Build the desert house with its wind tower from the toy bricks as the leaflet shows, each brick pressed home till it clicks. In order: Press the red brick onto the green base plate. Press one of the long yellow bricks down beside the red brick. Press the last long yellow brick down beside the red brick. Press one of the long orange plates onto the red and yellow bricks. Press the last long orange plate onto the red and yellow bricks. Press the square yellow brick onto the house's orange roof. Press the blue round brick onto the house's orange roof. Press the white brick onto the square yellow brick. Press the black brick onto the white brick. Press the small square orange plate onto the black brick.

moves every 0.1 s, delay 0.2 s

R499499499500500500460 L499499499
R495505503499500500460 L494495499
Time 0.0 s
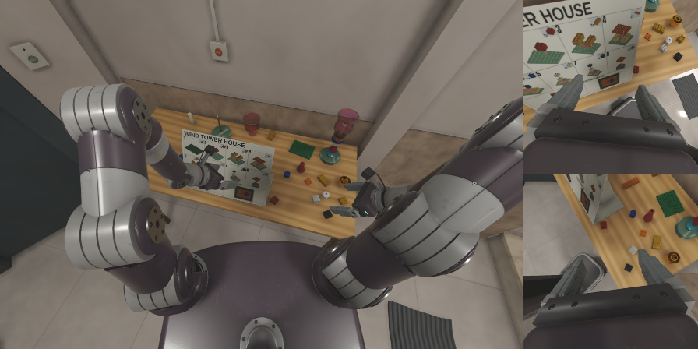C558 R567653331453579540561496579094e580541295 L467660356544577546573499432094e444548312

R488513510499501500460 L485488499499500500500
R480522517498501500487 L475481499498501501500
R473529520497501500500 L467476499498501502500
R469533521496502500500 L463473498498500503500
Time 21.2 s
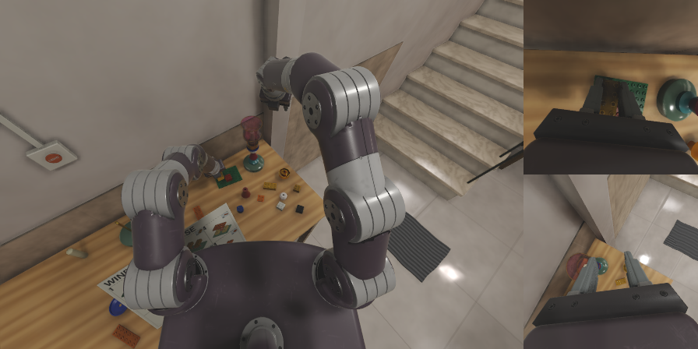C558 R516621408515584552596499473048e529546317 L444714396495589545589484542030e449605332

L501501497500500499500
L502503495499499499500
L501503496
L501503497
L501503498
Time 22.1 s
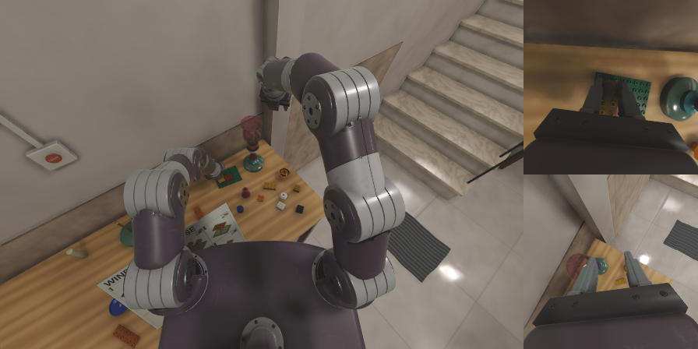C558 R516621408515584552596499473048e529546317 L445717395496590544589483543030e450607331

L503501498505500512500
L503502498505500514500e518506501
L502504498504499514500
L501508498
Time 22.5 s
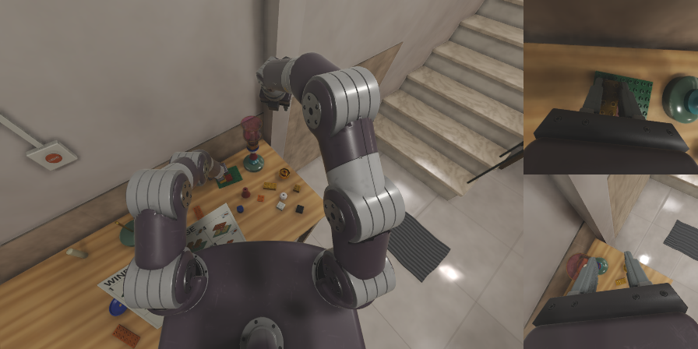C558 R516621409515584552596499473048e529546317 L446718395485586549590492542030e455609330

L500513498500500502500
L499516498
hold
L499509497
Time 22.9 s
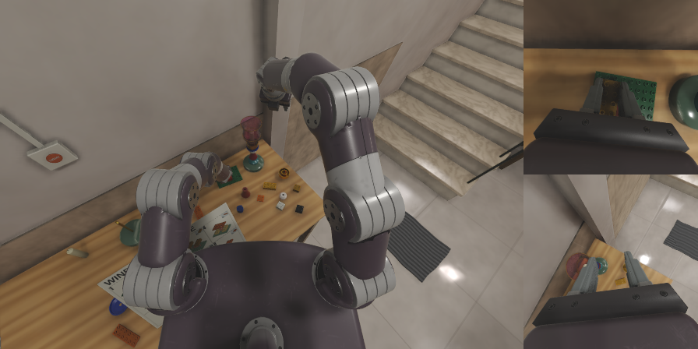C557 R516621409515584553596499473048e528546319 L446719396476582552591500542030e457612332

L499503497
L499501497
hold
hold
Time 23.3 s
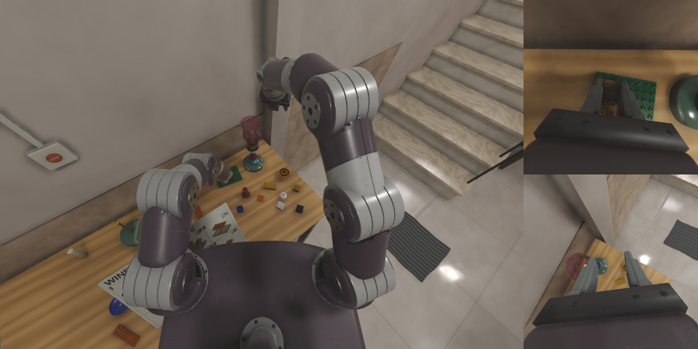C558 R516621409515584552596499473048e528546317 L446719395476582552591500542030e458611331

hold
hold
hold
L499502498499500500540
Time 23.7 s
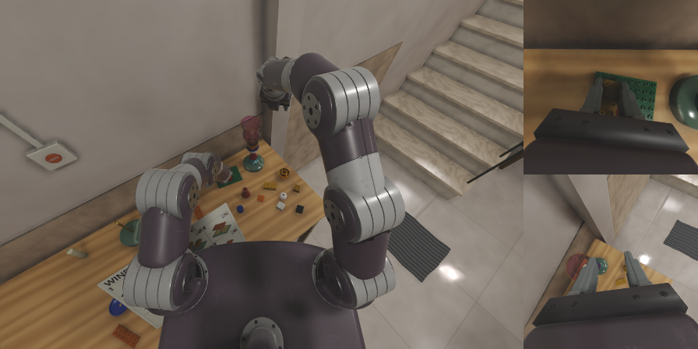C558 R516621409515584552596499473048e529546317 L446719395476582551591500542030e458611331

L499502498499500500540
L499501498499500500540
L500499499500500499521
hold
hold
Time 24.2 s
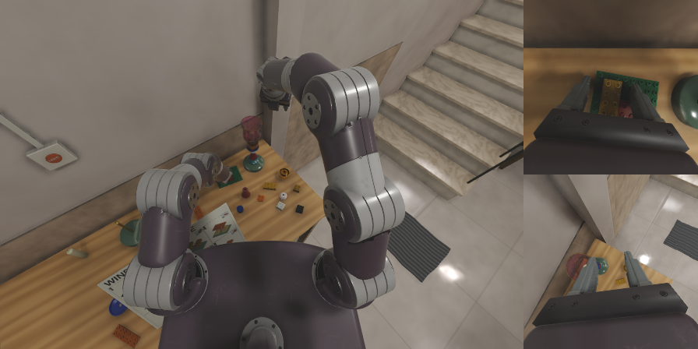C558 R516621409515584552596499473048e529546317 L446719395477583551591500542084e458611330

hold
hold
L501485500
L505471499500501501500
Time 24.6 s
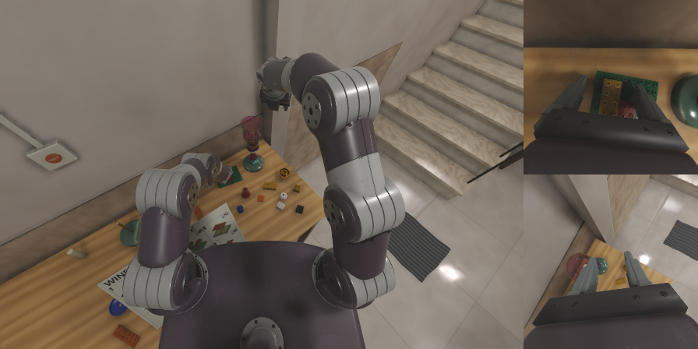C558 R516621408515584552596499473048e529546317 L446719395477583551591499542084e457611330

L522470496499505501500
L541476493498510500500
L551486491498512500500
L556495490498512500500
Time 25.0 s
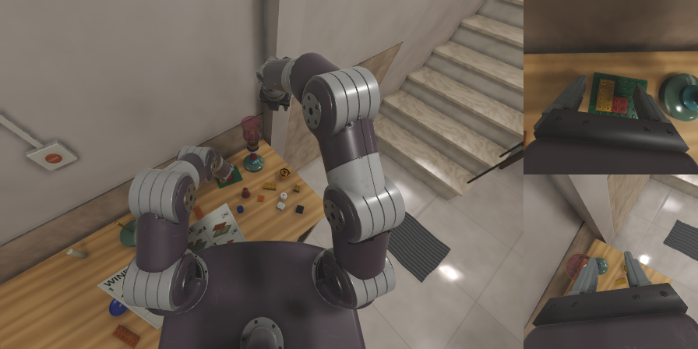C558 R516621408515584552596499473048e529546317 L453709394479583552593500537084e462600329

L557501489498511500500
L557502488498511500500
L556503486498512499500
L556505485499512498500
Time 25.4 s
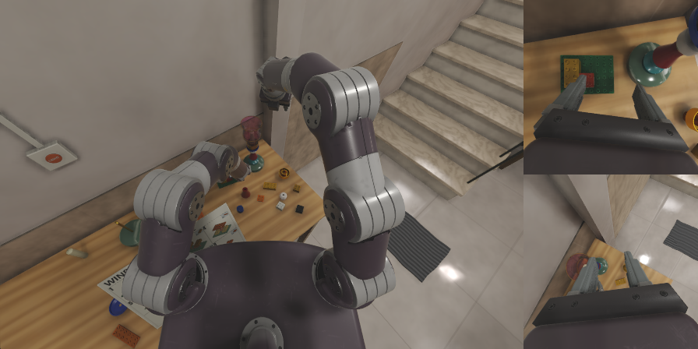C558 R516621409515584552596499473048e528546317 L477707390488584552598502520084e475598327

L554507484499511499500
L551508483499511499500
L541507485499509499500
L529506489499506499500
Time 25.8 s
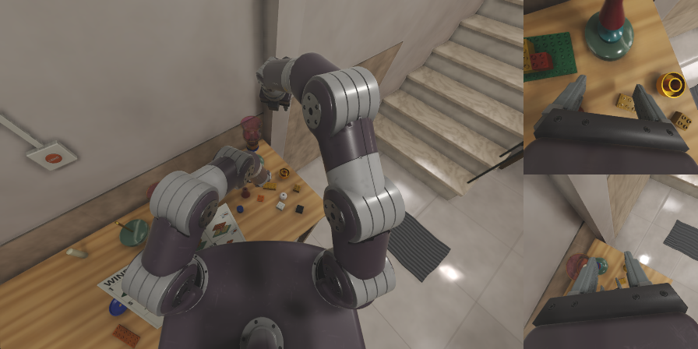C558 R516621409515584552596499473048e528546317 L501710384497586552600501503084e487600323

L515503494
L505500497500502499500
hold
hold
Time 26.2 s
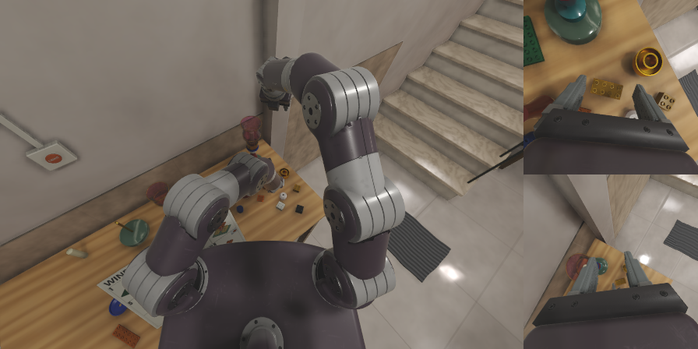C558 R516621409515584552596499473048e528546317 L511713380502586551600500496084e491602322

hold
hold
L499499499
L498499499
hold
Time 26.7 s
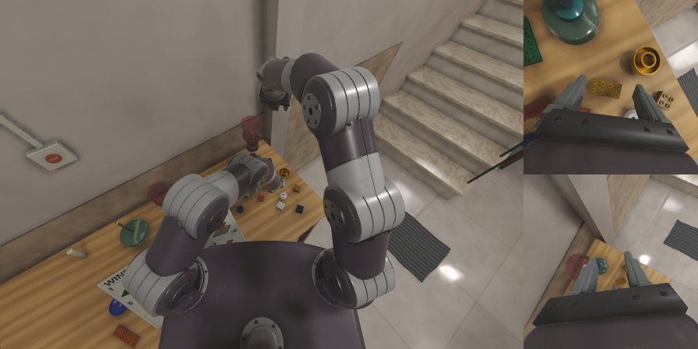C558 R516621409515584552596499473048e528546317 L511712380503586551600500495084e491602322

hold
hold
L498506500500503500500
L496513501500506500500
L497517501501505500500
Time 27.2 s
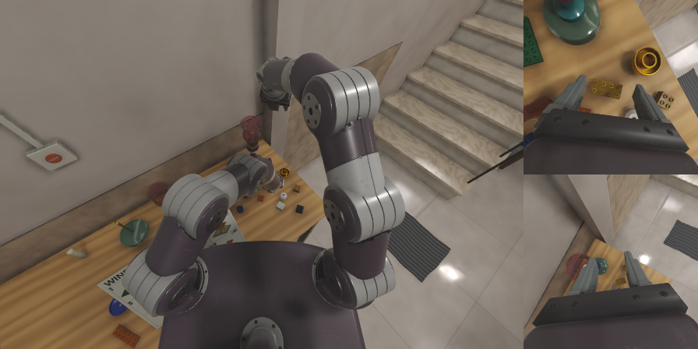C558 R516621409515584552596499473048e528546317 L511713380503586551600500494084e490603322

L498518499
L499512499
L500504499
L500500499
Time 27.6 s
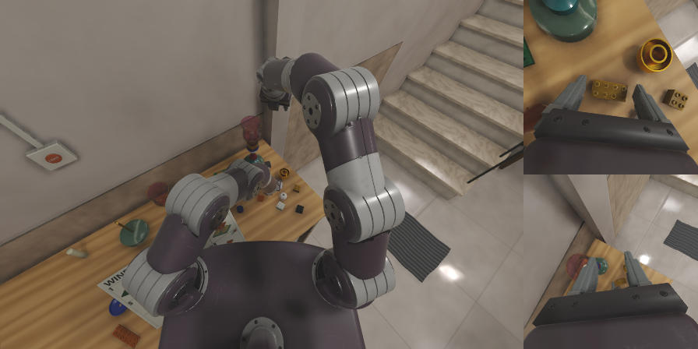C558 R516621409515584552596499473048e528546317 L510721380506586551599500489084e488611321

hold
hold
L499499499500501500466
hold
L500499499500500500500
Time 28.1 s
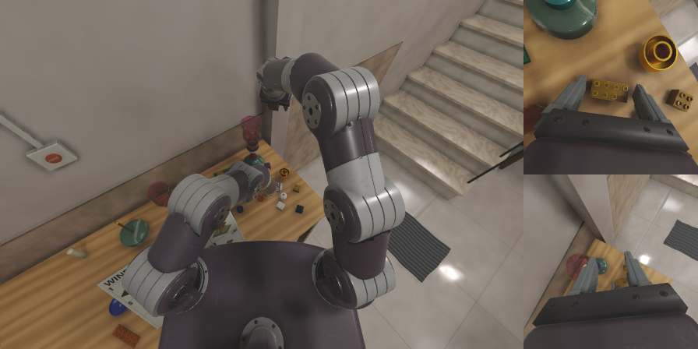C558 R516621409515584552596499473048e528546317 L510721380506586551599500489084e488611321

hold
hold
hold
L499487500
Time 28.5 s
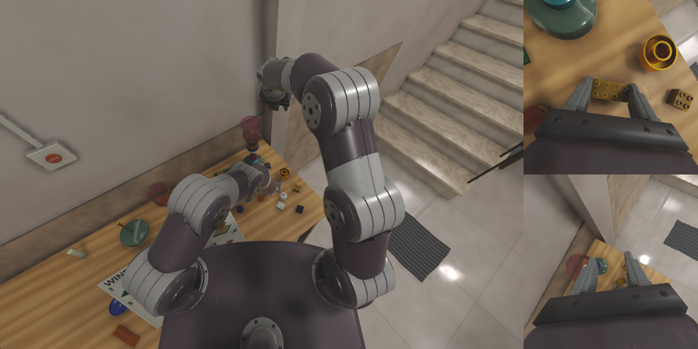C558 R516621409515584552596499473048e528546317 L510721380506586551599500488062e488611321

L498474501500501501500
L492472502499506503500
L485474505498511505500
L479481507498515506500
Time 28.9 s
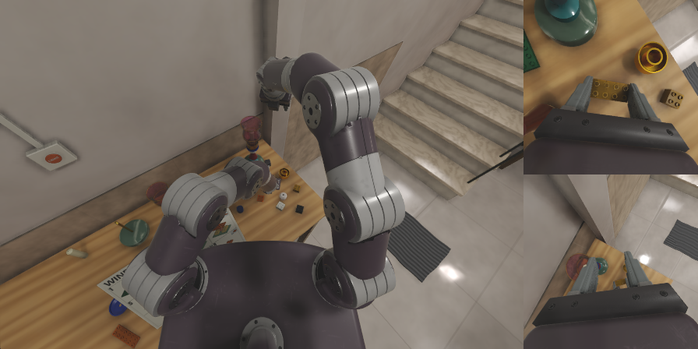C558 R516621409515584552596499473048e528546317 L509713381507586550599502484062e487603322

L476488507498516506500
L474492507498516506500
L472494507498516506500
L470495508498516505500
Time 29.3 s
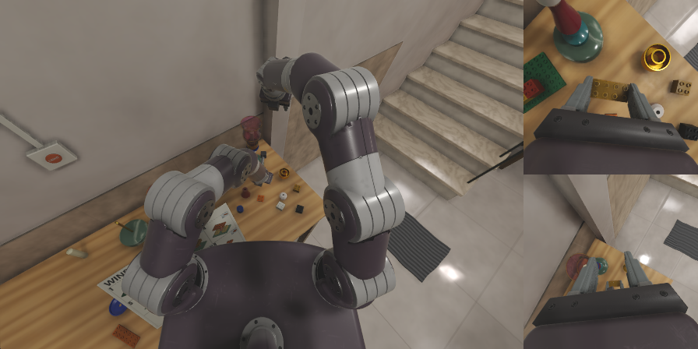C558 R516621409515584552596499473048e528546317 L499707384510589545592509461062e479596325

L469497507498516504500
L469497507499516504500
L469498506499516504500
L470499507498516503500
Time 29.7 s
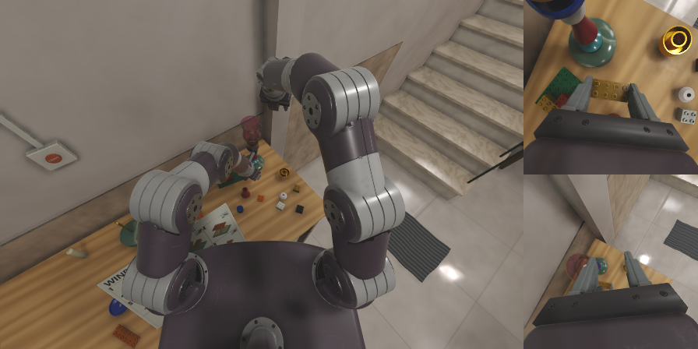C558 R516621408515584552596499473048e529546317 L486706388515591539578513439062e467597326

L471501507498516502500
L474502508499516501500
L478503509500517501500
Re500500501 L485506513501517502500e486523506
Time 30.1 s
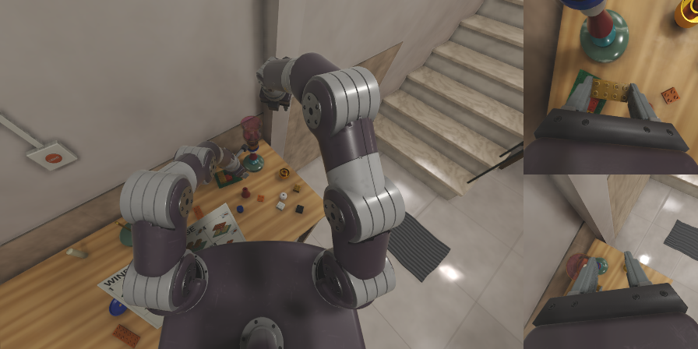C558 R516621409515584552596499473048e529546317 L473706392522592532560513421062e457601327

L491511515502515502500
L495515510502509501500
L498517504501504501500
L500511501
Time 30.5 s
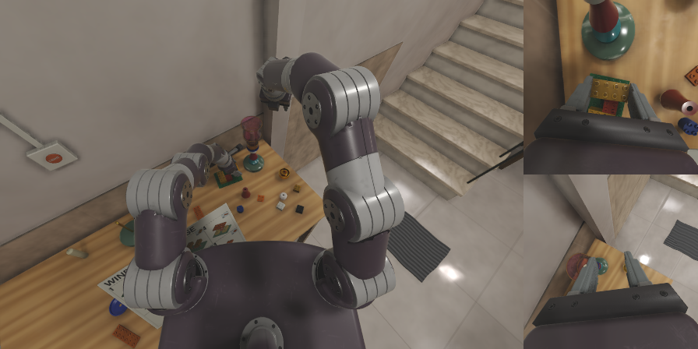C558 R516621408515584552596499473048e529546317 L468711397527592528541515410062e452611329

L501504500501500500500
hold
hold
hold
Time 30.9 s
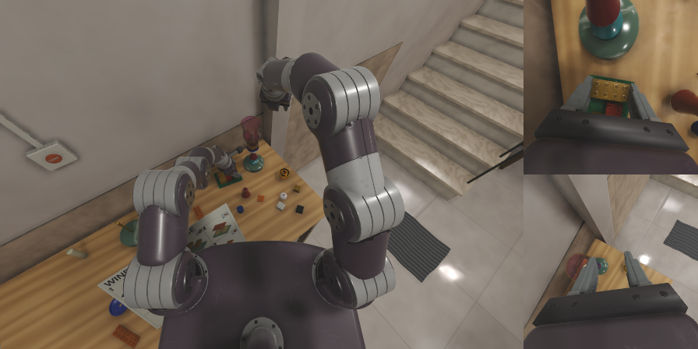C558 R516621408515584552596499473048e529546317 L468715398527592528540516410062e452615330

hold
hold
L501499498
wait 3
L497501497500501500500
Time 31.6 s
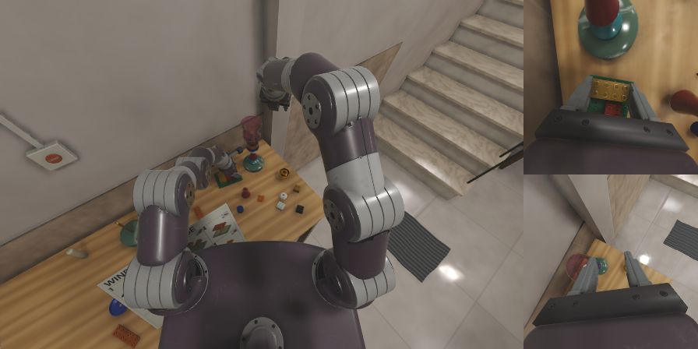C558 R516621408515584552596499473048e529546317 L468715398527592529540516410062e453615330

L495503496500502500500
L496504497
L498503499
L499502500
L499502499
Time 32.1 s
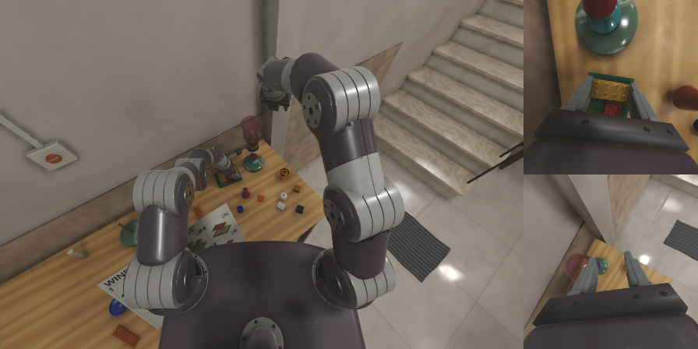C558 R516621408515584552596499473048e529546317 L467717397528592528538516409062e451616330

L498502499
L497502500
L497502500497500494500
Re499501501 L497503500495500488500e486513509
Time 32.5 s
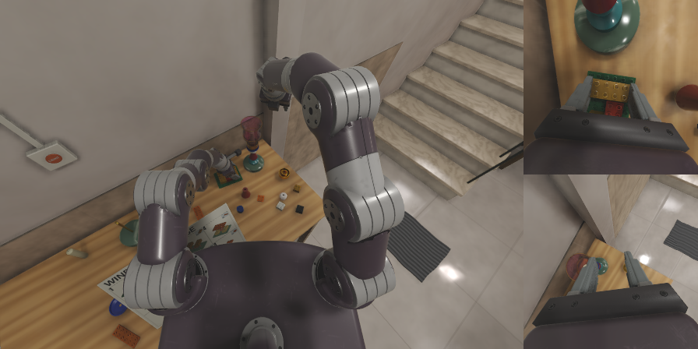C558 R516621408515584552596499473048e529546317 L466718397528592528538516409062e451618330

L498504500495500486500
Re500501502 L499505499495499487500e486518508
Re500501502 L500510498497499492500e492517506
L502514497
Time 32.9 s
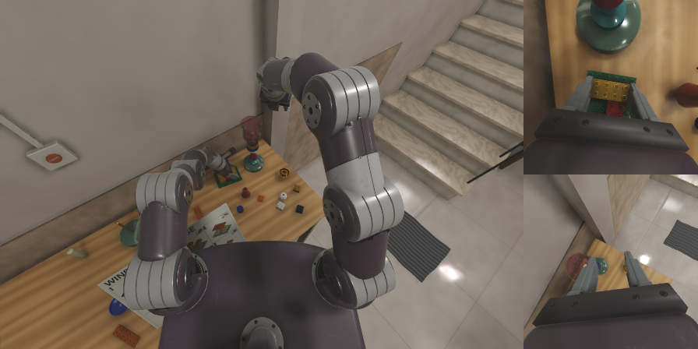C558 R516621409515584552596499473048e529546317 L465719398543587522540503409062e445623334

L502516497499500501500
L502515497
L502510497e502499504
L502503497
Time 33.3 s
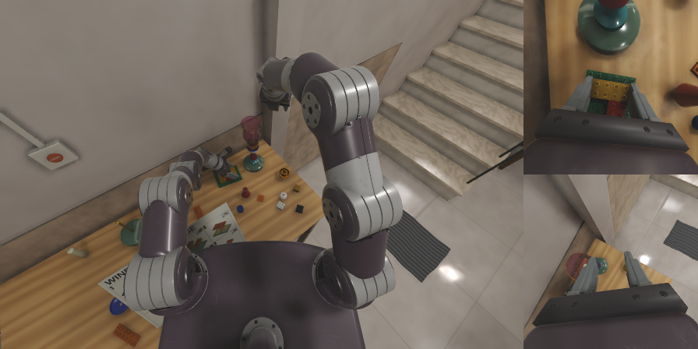C557 R516621409515584553596499473048e528546319 L465720400548585521541499409062e443626336

L502502497
hold
hold
hold
